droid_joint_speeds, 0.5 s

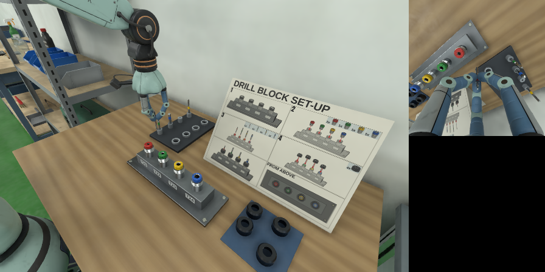R joints 8 3 104 2 63 -32, 410 -52 170, 1 0 -100, 91 40 1, 2, tips 0 -8 146, 8 5 146, -8 4 146. Torso joints 226. Base. Camera 107 -513 481, 62 51 -59, 65 -76 1

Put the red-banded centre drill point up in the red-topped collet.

[0.14, -0.18, 0.24, 0.03, -0.06, -0.15, 1.00, 0.000, 0.000, 0.000, 0.000, 0.000, 0.000, 0.000, 0.000, 0.000, 0.000, 0.000, 0.000, 0.000]
